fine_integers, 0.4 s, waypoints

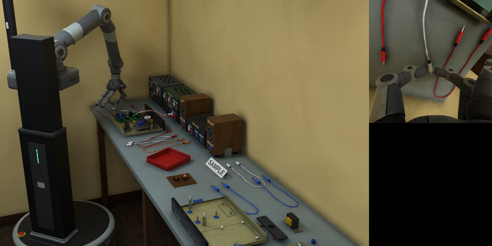R 596 -46 844, -7 3 -100, -91 41 7, 14, tips 0 -20 158, 30 125 157, 0 17 160, -30 123 158. Base. Camera -2004 -1590 1860, 87 35 -36, 37 -93 0
59575,-4650,84360,16776,-26072,-909,1391,0,-1974,15784,3034,12485,15690,0,1747,16023,-3035,12338,15825,0,0,0

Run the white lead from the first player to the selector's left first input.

59338,-5320,81248,16053,-26546,-922,855,0,-1474,15784,3034,12391,15689,0,1347,16023,-3034,12510,15703,3,-1,0
